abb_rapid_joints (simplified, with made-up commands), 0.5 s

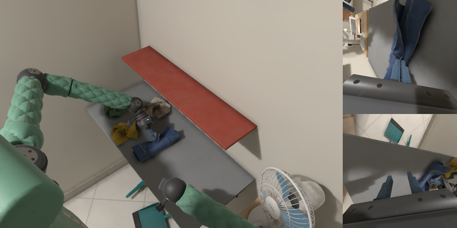R joints 80 26 -106 128 -133 60 -97, 527 123 116, 23 43 -87, -54 81 25, 40. L joints 63 77 -95 98 140 -51 -9, 639 454 40, 5 -78 -63, -4 63 -78, 2. Torso joints 750. Base. Camera 208 -330 1164, 39 57 -72, 82 -57 0
T_ROB_R: MoveAbsJ [79.9,26.4,-106.0,128.1,-133.3,59.9,-97.4], v10, fine, tool0;
T_ROB_R: g_MoveTo 40.0;
T_ROB_L: MoveAbsJ [63.5,76.8,-94.5,98.4,139.9,-50.6,-8.8], v10, fine, tool0;
T_ROB_L: g_MoveTo 2.1;
Set_torso [750.3];
Set_base [0.0,0.0,0.0];

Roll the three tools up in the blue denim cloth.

T_ROB_R: MoveAbsJ [79.8,26.4,-106.0,128.1,-133.4,59.9,-97.4], v10, fine, tool0;
T_ROB_L: MoveAbsJ [64.3,77.2,-95.0,98.0,138.8,-51.5,-8.4], v30, fine, tool0;
T_ROB_L: g_MoveTo 35.3;
Set_torso [751.1];
Set_base [0.0,-0.2,0.0];
